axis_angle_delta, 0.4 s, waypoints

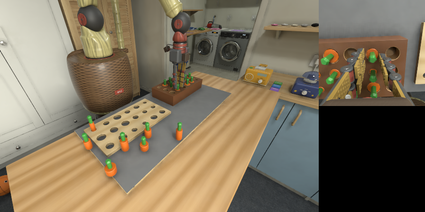R 495 194 100, 1 0 -100, 5 -100 0, 29. Camera 933 -354 419, -61 57 -55, 69 72 -2

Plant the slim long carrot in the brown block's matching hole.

position: 0.5 -0.7 4.0
